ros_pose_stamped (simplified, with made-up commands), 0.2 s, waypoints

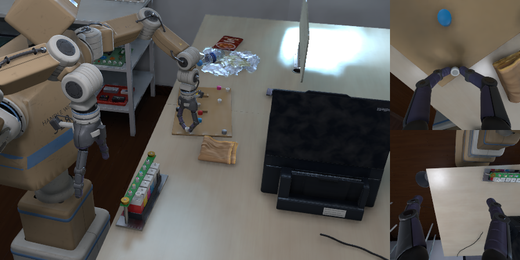R 280 -247 385, 0 0 -100, 0 100 0, 126, tips 0 -74 146, 0 74 147. L 301 541 27, 0 0 -100, 90 -44 0, 14, tips 0 16 146, 0 -15 147. Base. Camera 725 -1061 1094, -20 81 -55, 97 25 2
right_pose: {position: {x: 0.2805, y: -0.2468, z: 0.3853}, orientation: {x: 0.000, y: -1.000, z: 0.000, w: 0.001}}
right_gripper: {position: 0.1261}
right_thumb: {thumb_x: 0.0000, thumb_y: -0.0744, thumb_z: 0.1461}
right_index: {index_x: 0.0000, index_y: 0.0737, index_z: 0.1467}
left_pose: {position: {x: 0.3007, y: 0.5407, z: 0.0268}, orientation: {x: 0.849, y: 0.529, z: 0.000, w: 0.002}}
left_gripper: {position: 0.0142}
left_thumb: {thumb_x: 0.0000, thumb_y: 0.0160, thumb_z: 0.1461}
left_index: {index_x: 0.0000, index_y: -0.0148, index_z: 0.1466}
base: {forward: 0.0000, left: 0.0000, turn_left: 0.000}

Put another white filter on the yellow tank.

right_pose: {position: {x: 0.2802, y: -0.2470, z: 0.3853}, orientation: {x: 0.000, y: -1.000, z: -0.001, w: 0.001}}
right_index: {index_x: 0.0000, index_y: 0.0736, index_z: 0.1468}
left_pose: {position: {x: 0.2986, y: 0.4808, z: 0.0605}, orientation: {x: 0.897, y: 0.441, z: 0.000, w: 0.003}}
left_gripper: {position: 0.0008}
left_thumb: {thumb_x: 0.0000, thumb_y: 0.0111, thumb_z: 0.1444}
left_index: {index_x: 0.0000, index_y: -0.0081, index_z: 0.1449}
base: {forward: 0.0000, left: -0.0009, turn_left: 0.000}
